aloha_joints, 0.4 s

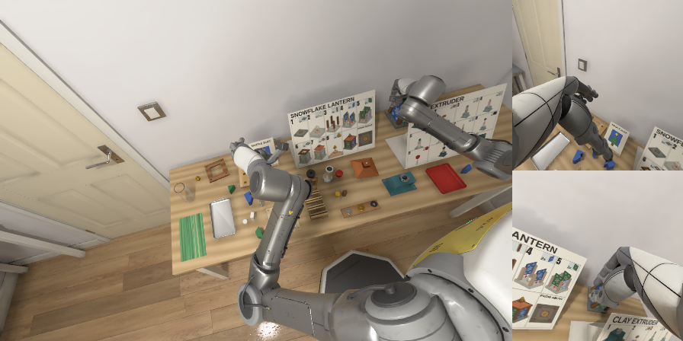R joints 14 33 -16 118 -4 -96 58, 594 -395 1094, 14 -10 -98, 79 -59 17, 3, tips 16 36 135, 17 65 135, 6 47 81, -11 44 72. L joints 22 36 -17 138 15 -89 90, 607 224 1258, 45 -52 -72, -82 -55 -11, 104, tips 9 10 133, 25 -112 135, 6 -113 135, -11 -113 131. Torso joints 927. Base. Camera 193 363 1853, 50 -14 -86, -49 -86 -15
[0.392, 0.624, -0.297, 2.404, 0.260, -1.555, 1.574, 1.00, 0.009, 0.010, 0.133, 0.025, -0.112, 0.135, 0.006, -0.113, 0.135, -0.011, -0.113, 0.131, 0.249, 0.571, -0.275, 2.066, -0.070, -1.680, 1.020, 0.03, 0.016, 0.036, 0.135, 0.017, 0.065, 0.135, 0.006, 0.047, 0.081, -0.011, 0.044, 0.072, 0.927, 0.000, 0.000, 0.000]

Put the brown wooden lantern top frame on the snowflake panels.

[0.385, 0.628, -0.287, 2.395, 0.270, -1.541, 1.569, 1.00, 0.009, 0.010, 0.133, 0.025, -0.112, 0.135, 0.007, -0.113, 0.135, -0.011, -0.113, 0.131, 0.258, 0.567, -0.283, 2.060, -0.076, -1.686, 1.021, 0.03, 0.016, 0.036, 0.135, 0.017, 0.064, 0.135, 0.006, 0.047, 0.081, -0.011, 0.044, 0.072, 0.927, 0.013, 0.024, 0.030]
